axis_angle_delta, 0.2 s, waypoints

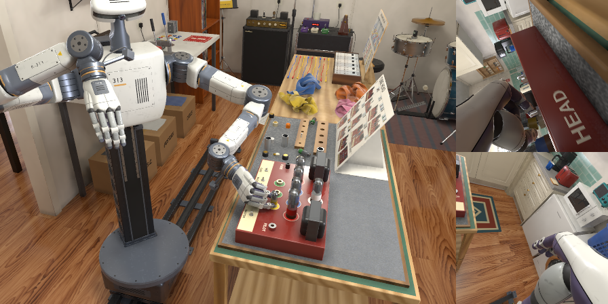R 523 -166 337, 0 0 -100, 100 0 0, 96, tips 15 -12 123, 21 106 124, 4 106 125, -13 107 122, -28 104 102. L 698 232 78, 54 76 -37, -82 58 0, 4, tips 5 -34 123, 16 -61 125, 7 -45 63, -11 -43 56, -22 -42 51. Base. Camera 1398 -342 788, -74 44 -51, 50 86 2

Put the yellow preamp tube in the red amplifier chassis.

right position: 0.1 0.0 0.0
left position: 0.1 0.0 -0.1; rotation: 0.35 0.94 -0.03 0.3; gripper: 0.0; thumb: 1.1 -3.1 -1.4; index: 0.5 2.9 -1.5; middle: 0.0 0.0 0.1; ring: 0.1 0.0 0.0; little: 0.0 0.0 0.0
base: 0.0 0.0 0.0
